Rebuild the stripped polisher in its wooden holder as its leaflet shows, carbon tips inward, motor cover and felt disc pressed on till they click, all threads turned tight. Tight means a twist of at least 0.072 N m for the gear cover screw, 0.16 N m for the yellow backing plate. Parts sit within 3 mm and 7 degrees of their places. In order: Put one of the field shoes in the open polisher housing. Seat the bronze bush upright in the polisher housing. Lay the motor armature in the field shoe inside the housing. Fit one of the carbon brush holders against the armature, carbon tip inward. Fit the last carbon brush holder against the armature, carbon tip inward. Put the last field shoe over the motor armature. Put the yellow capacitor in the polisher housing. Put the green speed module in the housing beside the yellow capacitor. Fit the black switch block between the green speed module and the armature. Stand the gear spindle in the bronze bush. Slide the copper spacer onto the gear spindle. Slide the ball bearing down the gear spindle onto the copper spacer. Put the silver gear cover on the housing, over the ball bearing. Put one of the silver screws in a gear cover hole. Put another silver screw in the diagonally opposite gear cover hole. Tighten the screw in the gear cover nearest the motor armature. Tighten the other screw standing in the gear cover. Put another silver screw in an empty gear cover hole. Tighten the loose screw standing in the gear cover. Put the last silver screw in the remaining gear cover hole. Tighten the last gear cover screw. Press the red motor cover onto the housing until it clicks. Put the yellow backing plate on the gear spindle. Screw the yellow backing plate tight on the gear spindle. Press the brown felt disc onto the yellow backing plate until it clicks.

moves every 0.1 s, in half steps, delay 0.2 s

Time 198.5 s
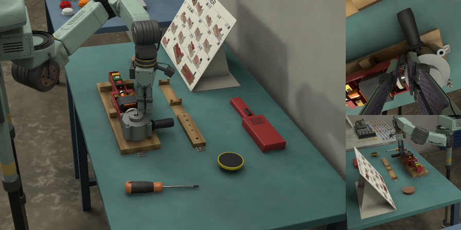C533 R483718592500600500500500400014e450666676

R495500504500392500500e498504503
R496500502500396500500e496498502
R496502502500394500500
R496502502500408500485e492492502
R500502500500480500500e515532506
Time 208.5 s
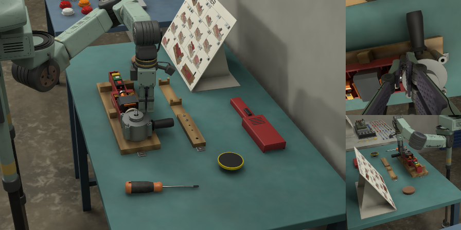C533 R483719592500600500501500400008e454675676

R497500498500602500500
R498500499500566500500
hold
hold
R500500500500500500500
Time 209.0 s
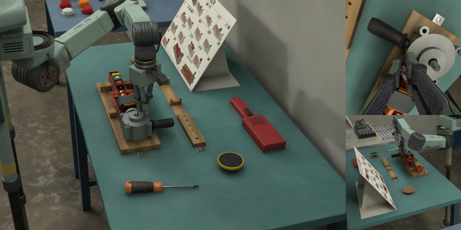C533 R482719591500600500427500432007e455676675

R502500501500492500510
R501500503500458500507
R502498504500420500500
R504498505500398500500
R503496507500390500500
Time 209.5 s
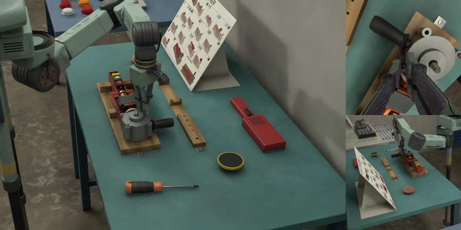C533 R482719591500600500439500421007e455675675

R501496506501394498500e480466501
R499498504501392498500e487482501
R498500503500392500500e498504503
R498500506500394500500e493496503
R497500505500394500500e497502505
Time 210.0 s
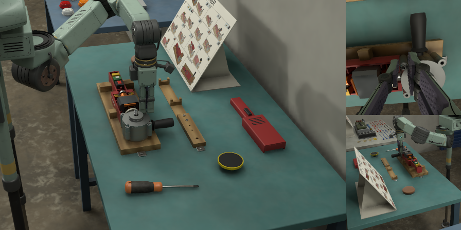C533 R483718592500600500528500404015e449666676

R495500504500392500500e495498504
R496502502499394502500e498504503
R496504502500408500485e493492500
R500504500500486500500
R504502498500570500500
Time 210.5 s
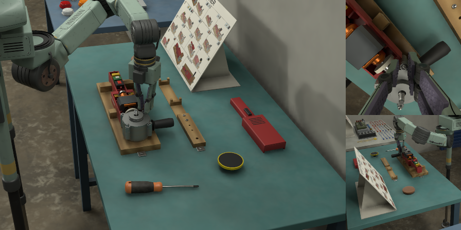C533 R482719593500600500594500467014e448666677

R505500496499616502500e534558499
R503500495500626500500
R503500495500626500500e519528496
R502500494500624500500e506500495
R499500494500628500500e505502496
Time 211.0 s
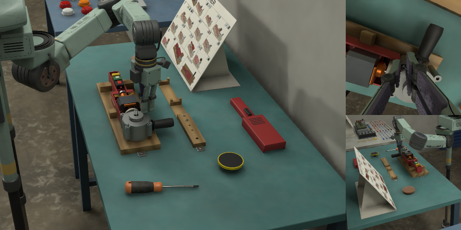C533 R483719593500600500552500415008e453674677

R499500494500616500500e501496498
R499500497500578500500e497492501
R500500500500532500500
hold
hold
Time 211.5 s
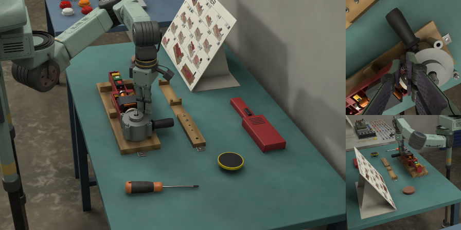C533 R483719591500600500466500406008e454674675

R500500500500512500500
R500500500500526500500
R500500500500534500500
R500500500500534500500
R500500500500534500500e498494499
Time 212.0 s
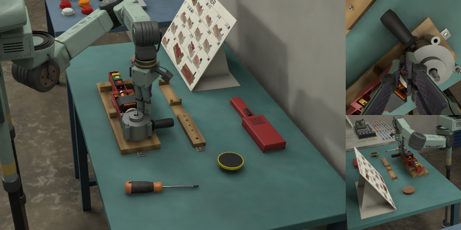C533 R483719591500600500454500411008e454675675

R498500499500534500500e490478500
R498500499500534500500
R500500500501532498500
R500500500500520500500
R500500500500508500500
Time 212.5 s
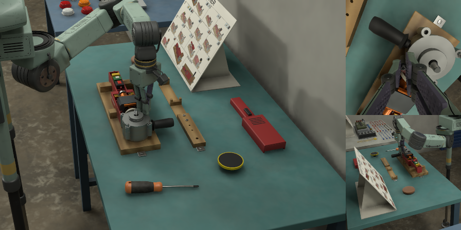C533 R482719591500600500430500429007e454674675

hold
hold
R500500500500500500510
R500500500500500500508
hold
hold
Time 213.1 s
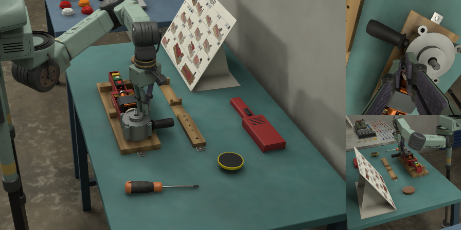C533 R482719591500600500426500433008e455675675

R500502500
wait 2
R500484500
R498464499
R496440495500498500500
R492434487500492500500
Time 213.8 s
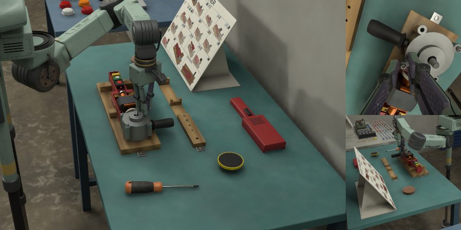C533 R482717591500600500426500433016e455675675

R489452480500466500500
R485478475500436500500
R485494473500418500500e488452482
R485498473500414500500e500470483
R482500470500412500500e515492481
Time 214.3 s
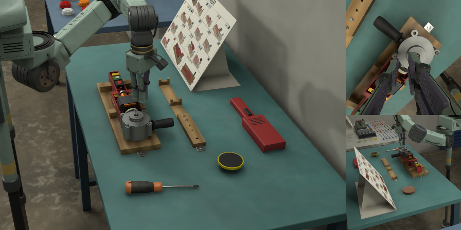C533 R480705586500600500449500414016e453664671

R482500470500412500500e524504480
R483502469499412502500e519498479
R484502470499410502500e519498479
R483502471500412500500e524508480
R484508474500418500500e520506482
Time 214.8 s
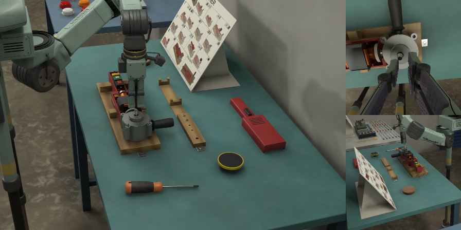C533 R475705579500600500525500403016e456660666

R485528475500438500500e526518484
R485546475500460500500e526524486
R491544484500482500500e518520491
R496528495e507512500
hold
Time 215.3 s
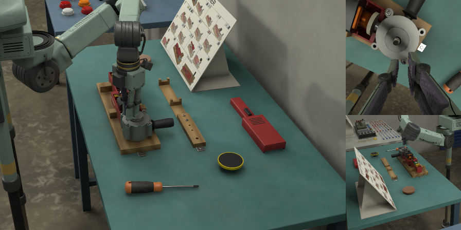C533 R471712572500600500572500431016e462663661

R500504500
hold
hold
R500508500
R503518499
R503520499
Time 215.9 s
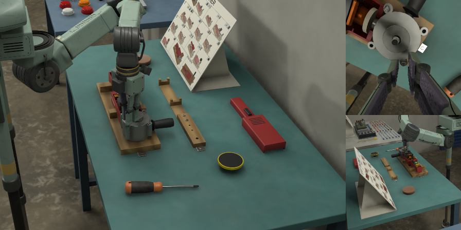C533 R471715572500600500573500431016e463665661

R500516500499508502484
R501508498500548500500
R502504497500592500500
R502502494500614500500
R502502494500624500500e520534492
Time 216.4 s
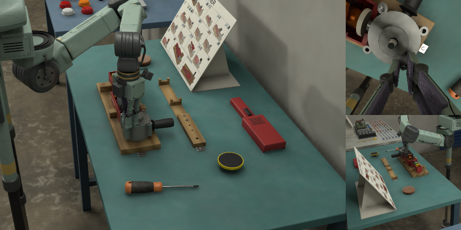C533 R471718572500600500563500422008e464668661

R500502493500622500500e510512492
R499502494500622500500e506508495
R499502494500622500500e503502499
R498502496500624500500e501498498
R498502496500622500500e500496500
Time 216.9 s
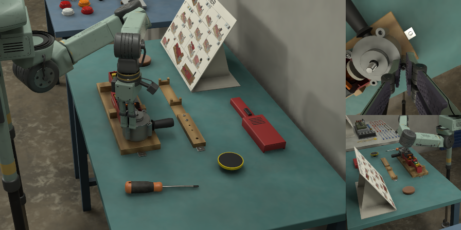C533 R472718570500600500464500407008e469675659

R497502498500622500500e500498500
R496502499500622500500e503508499
R496502499500622500500e500502500
R496502502500624500500e497498505
R496502502500620500500e499500502
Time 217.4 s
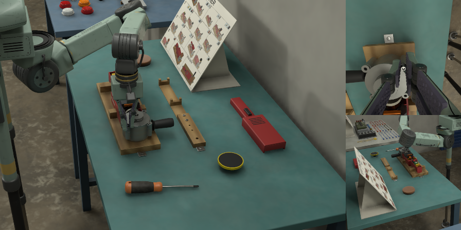C533 R470718569500600500401500489008e470675658

R498502503500624500500e498500503
R499502504500622500500e498502503
R499502504500622500500e497500505
R501502506500620500500e497502505
R503502507500622500500e498506506
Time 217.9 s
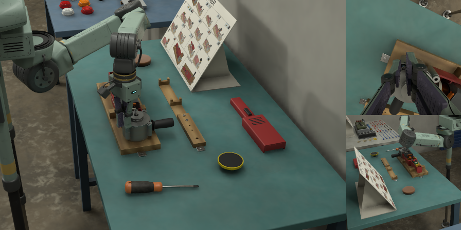C533 R469718570500600500446500584008e469675659

R504502505500624500500e497502508
R505502503501622498500e494492508
R505502503499612497500e498502503
R504502501498574499500
R503500499500530500500
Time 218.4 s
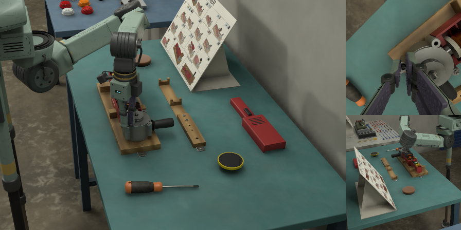C533 R469718572499600500549500587008e468675660

R503500499500506500500
hold
hold
R501500496498450499510
R499500494498400499507
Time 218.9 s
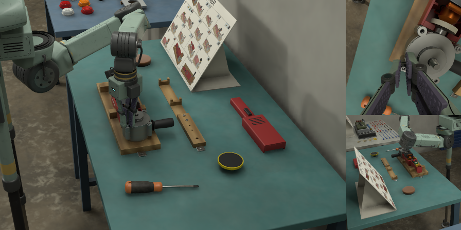C533 R469718572500600500575500566008e469677660

R500500493500376500500e466428503
R499498494500376500500e479454498
R501498496500378500500e495484497
R502500494500378500500e502496497
R503500495500376500500e503500495
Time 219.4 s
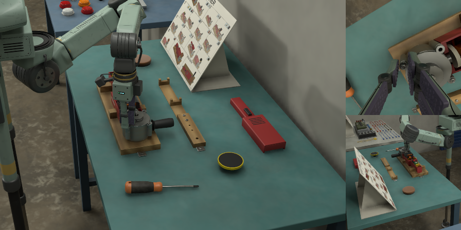C533 R469718571500600500507500600015e464666661

R503500495500376500500e505504496
R505500496498376499500e501500498
R507500497500376500500e501498498
R506500499500378500500e503506502
R506500499500376500500e503504499
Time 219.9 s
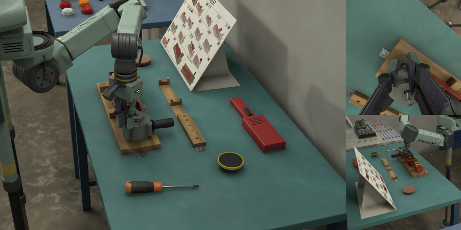C533 R470718570500600500414500552015e465666659

R504500501500378500500e499500502
R505500503500378500500e498498503
R504500505500376500500e495496504
R504502505500378500500e497500505
R504502505500374500500e499508504
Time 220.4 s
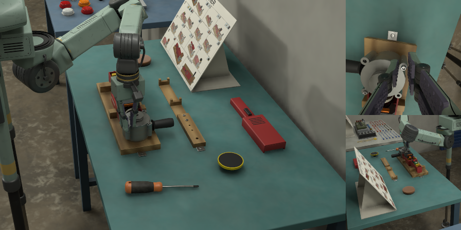C533 R471718570500600500415500448015e465666659

R502502504500392500485e498502503
R500500500500474500500
R497500498500564500500
R498500496500612500500e535562488
R496502495500622500500e525542488
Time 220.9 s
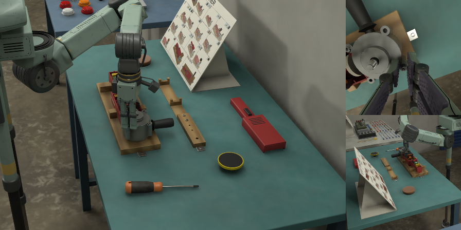C533 R472719571500600500482500402009e465667660

R495502497500624500500e512520493
R495502497500626500500e501500498
R496502499500622500500e500500500
R494502501500624500500e502504501
R496502502500624500500e499502504
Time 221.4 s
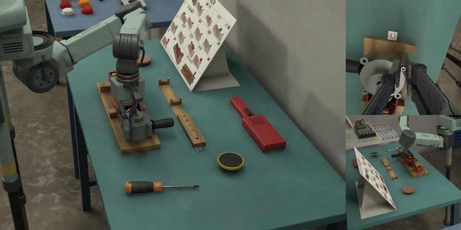C533 R471719569500600500406500467007e469675658

R498502503500622500500e499500502
R498502503500622500500e498500503
R499502504500622500500e498502503
R501502506500622500500e498502503
R501502506500624500500e497502508
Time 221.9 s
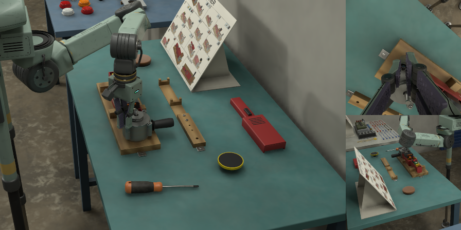C533 R469719570500600500428500569007e469675659

R503502507498624499500e491492506
R504502505498624499500e493496507
R507502505499624497500e497500505
R507502505499618497500e501508503
R506502502499576497500e500504500
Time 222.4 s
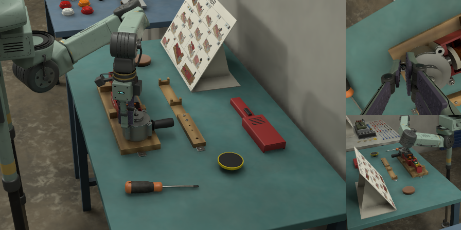C533 R469719571499600500528500596007e468675660

R503502499500528500500
R504500498500504500500
hold
hold
R501500496498450499510
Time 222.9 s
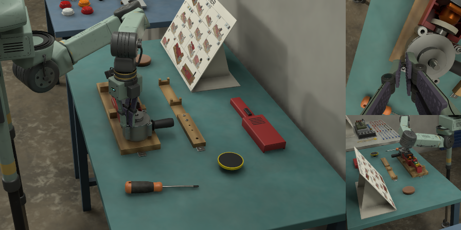C533 R469719572499600500575500566007e468676660

R500500493498400499507
R500500493501376498500
R499498494500376500500e482458498
R501498496500376500500e497488498
R502500494498376499500e502500497
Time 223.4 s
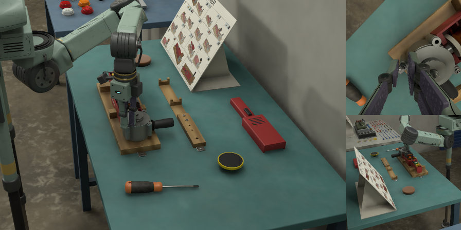C533 R469719571500600500530500595014e465668661

R502500494500376500500e502498497
R503498495500378500500e505504496
R505500496500378500500e504502498
R507502497500376500500e500498500
R506500499500378500500e503502499
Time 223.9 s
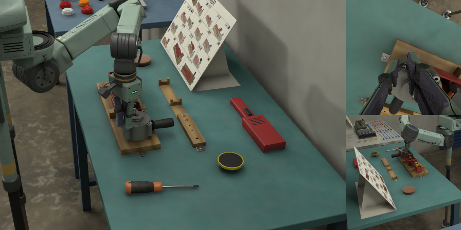C533 R469718570500600500428500570014e465666659

R506500499500378500500e504508501
R506500502500376500500e497498505
R505500503500376500500e495498504
R504498505500378500500e498500503
R505500503500376500500e498500503
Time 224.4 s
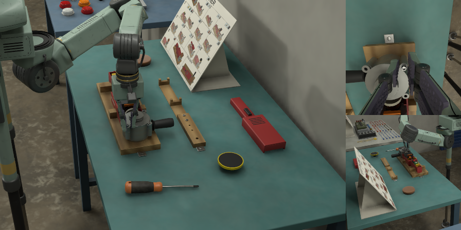C533 R471719569500600500405500467014e465666659

R504502505500376500500e499504504
R501504506500394500485e494498505
R499502502500476500500
R498500496500562500500
R497500493500612500500
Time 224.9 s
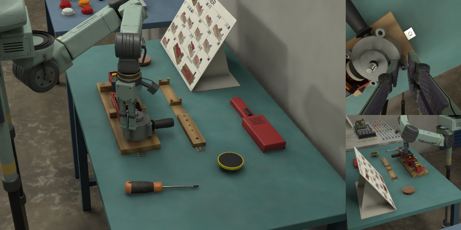C533 R472719571500600500482500402014e464666661

R496500495500624500500
R495500497500626500500e517530492
R497500498500622500500e501498498
R496500499500622500500e500498500
R496500499500622500500e500500500
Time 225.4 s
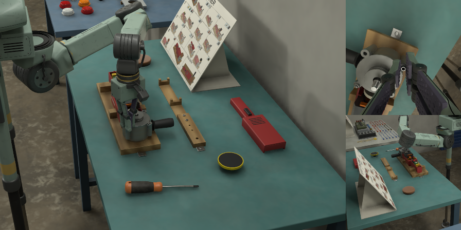C533 R471719570500600500415500448008e470675658

R496500502500622500500e499502502
R496500502500626500500e501504503
R498500503500622500500e497498505
R499500504500624500500e498502506
R501500506500624500500e498504506
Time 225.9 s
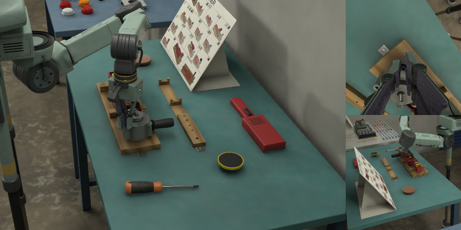C533 R469719570500600500414500552007e470675658

R501500506498624499500e494496505
R504500505498620499500e491490506
R504500505499622497500e496498502
R507500505499624497500e495496504
R507500505500614500500e502508501
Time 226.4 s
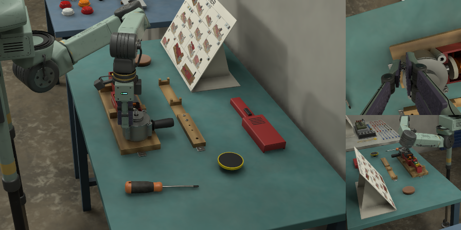C533 R468719571499600500507500600007e469675660

R506500502500576500500
hold
hold
hold
R501498496498450499510
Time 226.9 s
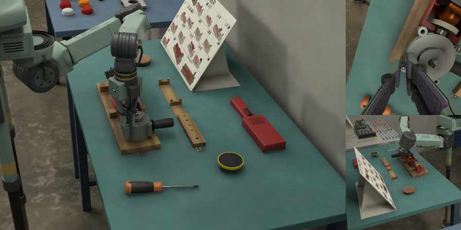C533 R469719572499600500575500566007e469677660

R500498493498402499507
R500498493501378498500
R499498494500374500500e476448500
R499498494500376500500e486470500
R502500494498376499500e497492498
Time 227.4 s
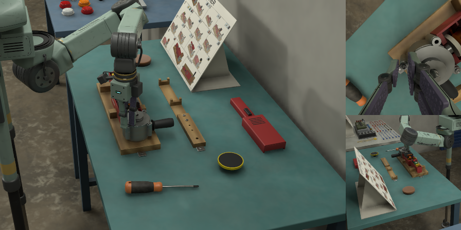C533 R469719571500600500530500596015e466669660

R503500495498380499500e505504496
R503500495500378500500e509510497
R505500496500376500500e502498497
R507500497500374500500e501500498
R506500499500374500500e500500500
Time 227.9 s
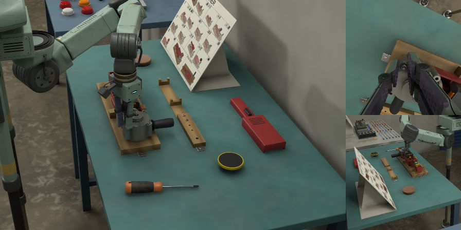C533 R469718570500600500429500570015e465666660

R504500501500378500500e499498502
R506500502500376500500e501504503
R506500502500376500500e503508502
R505500503500376500500e497498505
R504500505500378500500e495498504
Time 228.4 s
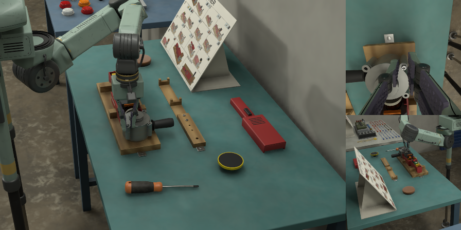C533 R471718570500600500405500468015e465666659

R501502506500376500500e497502505
R501504506500392500485e499506504
R502502501500472500500
R499500497500564500500e526546494
R496500495500614500500
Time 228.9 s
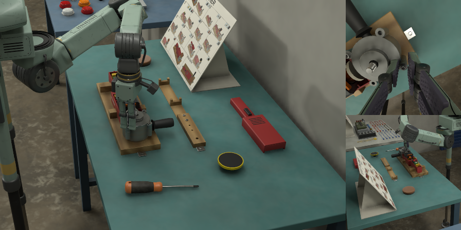C533 R472719571500600500482500402013e464666660

R496500495500624500500e520532489
R495500497500622500500e509516494
R495500497500622500500e503502495
R496500499500622500500e499496502
R494500501500622500500e500500500
